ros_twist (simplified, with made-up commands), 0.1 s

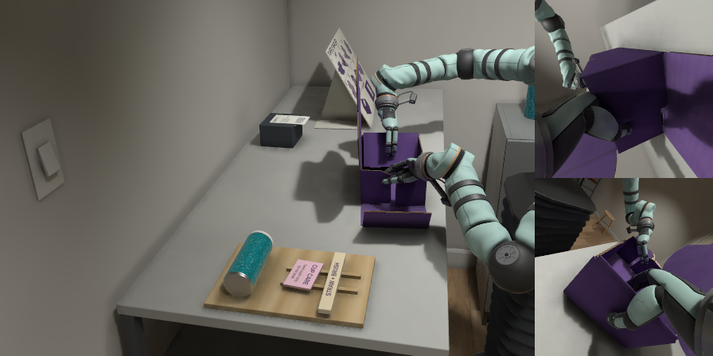R 474 -179 61, -1 10 -100, -9 99 10, 40, tips 13 16 104, 18 68 105, 3 69 105. L 476 42 68, 85 -4 -53, 0 100 -7, 0, tips 9 -37 103, 18 -45 105, 2 -46 106. Base. Camera 436 1306 666, 23 -88 -42, -97 -23 -5

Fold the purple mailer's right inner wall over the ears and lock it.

right_twist: {linear: {x: -0.002, y: -0.014, z: -0.014}, angular: {x: -0.07, y: 0.00, z: 0.00}}
right_gripper: {position: 0.031}
right_thumb: {thumb_x: 0.000, thumb_y: 0.015, thumb_z: -0.005}
right_index: {index_x: 0.000, index_y: -0.014, index_z: -0.004}
right_middle: {middle_x: 0.000, middle_y: -0.010, middle_z: -0.005}
left_twist: {linear: {x: 0.000, y: 0.000, z: 0.000}, angular: {x: 0.00, y: 0.00, z: 0.00}}
left_gripper: {position: 0.000}
left_thumb: {thumb_x: -0.008, thumb_y: 0.010, thumb_z: -0.008}
left_index: {index_x: 0.000, index_y: 0.000, index_z: 0.000}
left_middle: {middle_x: 0.000, middle_y: 0.000, middle_z: 0.000}
cmd_vel: {linear: {x: 0.000, y: 0.000}, angular: {z: 0.00}}
